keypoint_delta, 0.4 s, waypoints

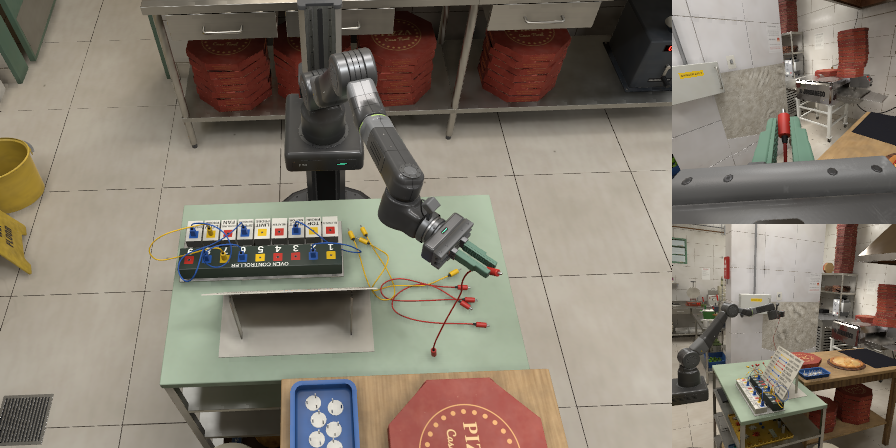R 286 1024 626, 74 0 -67, -67 1 -74, 14. Base. Camera 1536, -1 81 58, 100 1 0

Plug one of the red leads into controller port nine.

R500500500491500490509500510 B500500500
